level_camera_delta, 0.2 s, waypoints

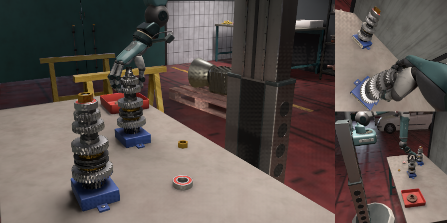R -121 238 982, 0 100 0, -84 0 -55, 60, tips 15 9 124, 21 84 125, 4 84 125. Base. Camera 1201, 0 31 95, 100 2 0

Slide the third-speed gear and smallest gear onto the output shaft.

R500500500500500500497t500499500i500501500m499501500 B500500500
